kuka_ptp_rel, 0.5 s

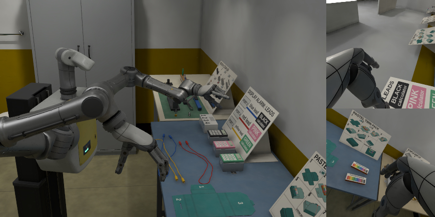R joints 71 120 -48 109 -70 71 -164, 441 -448 377, 0 0 -100, 100 0 0, 104, tips 9 -10 133, 25 112 135, 6 113 135, -11 113 131. L joints 19 92 -28 108 60 15 0, 681 457 263, 85 -16 -50, -31 62 -72, 73, tips 9 10 133, 17 -111 135, 7 -47 80, -11 -43 72. Torso joints 678. Base. Camera 619 -1275 886, -13 92 -36, 99 15 1

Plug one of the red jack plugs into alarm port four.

R: PTP_REL {A1 -0.34, A2 0.27, A3 -0.13, A4 0.30, A5 0.09, A6 -0.55, A7 -0.03}
L: PTP_REL {A1 21.79, A2 -1.78, A3 -31.10, A4 -13.75, A5 -31.74, A6 31.22, A7 -2.75}
SET_torso({t1 2.3})
